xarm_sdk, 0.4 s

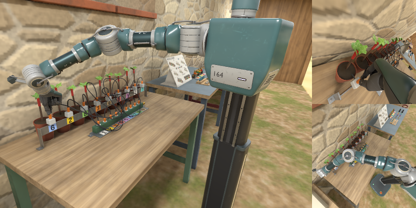R 443 -668 168, 3 -4 -100, -70 -72 0, 0, tips 15 39 125, 16 55 127, 6 44 66, -10 42 59, -22 41 53. Base. Camera 689 250 558, -68 -64 -37, -70 71 6
arm.set_servo_cartesian([443.4, -668.4, 168.3, 179.8, -2.9, -44.2])
arm.set_gripper_position(0)
arm.move_thumb(14.9, 39.5, 125.5)
arm.move_index(16.0, 54.9, 126.5)
arm.move_middle(6.3, 44.4, 65.7)
arm.move_ring(-9.7, 42.0, 58.6)
arm.move_little(-21.7, 40.8, 53.1)
base.move(0.0, 0.0, 0.0)

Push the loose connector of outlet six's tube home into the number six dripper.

arm.set_servo_cartesian([440.7, -668.1, 170.0, 179.7, -2.9, -44.2])
arm.move_thumb(15.3, 49.6, 122.6)
arm.move_index(17.6, 44.8, 123.9)
arm.move_middle(6.3, 44.8, 65.0)
arm.move_ring(-9.7, 42.5, 57.5)
arm.move_little(-21.6, 41.4, 52.0)
